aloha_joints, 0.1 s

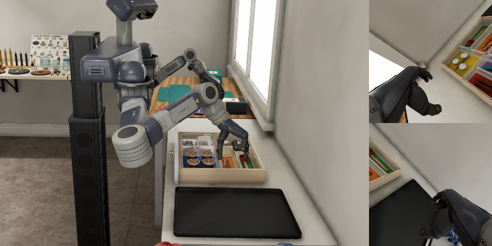R joints 82 81 -74 124 70 -80 30, 410 -287 989, -3 -8 -100, 99 14 -4, 47, tips 15 4 124, 15 89 125, 6 43 74, -10 41 66, -21 39 59. L joints 93 62 -58 106 77 -90 -15, 397 420 983, 0 0 -100, -97 26 0, 70, tips 15 -4 124, 24 -89 126, 6 -89 125, -10 -40 66, -21 -39 60. Torso joints 540. Base. Camera 211 -1525 1531, 3 94 -33, 100 -2 2
[1.625, 1.080, -1.008, 1.844, 1.350, -1.567, -0.260, 0.73, 0.015, -0.004, 0.124, 0.024, -0.089, 0.126, 0.006, -0.089, 0.125, -0.010, -0.040, 0.066, -0.021, -0.039, 0.060, 1.429, 1.421, -1.295, 2.168, 1.219, -1.398, 0.531, 0.49, 0.015, 0.004, 0.124, 0.015, 0.089, 0.125, 0.006, 0.043, 0.074, -0.010, 0.041, 0.066, -0.021, 0.039, 0.059, 0.540, 0.000, 0.000, 0.000]

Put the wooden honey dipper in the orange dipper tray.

[1.624, 1.080, -1.008, 1.844, 1.348, -1.566, -0.259, 0.74, 0.015, -0.004, 0.124, 0.024, -0.089, 0.126, 0.006, -0.090, 0.125, -0.010, -0.040, 0.066, -0.021, -0.039, 0.060, 1.603, 1.363, -1.270, 2.076, 1.339, -1.335, 0.221, 0.49, 0.015, 0.004, 0.124, 0.014, 0.089, 0.125, 0.006, 0.044, 0.074, -0.010, 0.041, 0.065, -0.022, 0.039, 0.058, 0.540, 0.000, 0.000, 0.000]
